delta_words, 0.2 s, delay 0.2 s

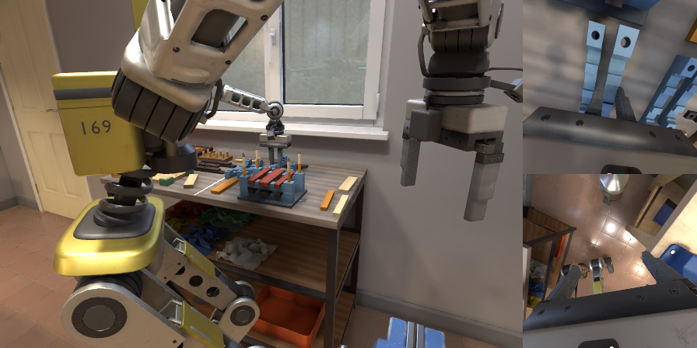R 235 171 389, 0 100 0, 21 0 -98, 110. L 42 355 1125, 0 100 0, -90 0 44, 21. Base. Camera 402, -1 33 94, 100 4 0

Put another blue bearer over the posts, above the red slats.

R right 0 L up 78 near 19 ccw 11 close 20 B500500500
